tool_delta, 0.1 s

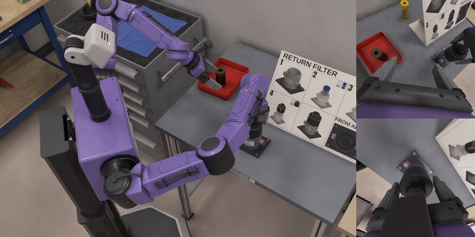R 149 1149 934, 0 100 0, 94 0 33, 89. L 24 1059 1108, 61 79 6, 10 0 -99, 94. Base. Camera 1269, -9 75 65, 99 11 0

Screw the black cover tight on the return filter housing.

R500500500500500423500 L500500500500500500501 B500500500
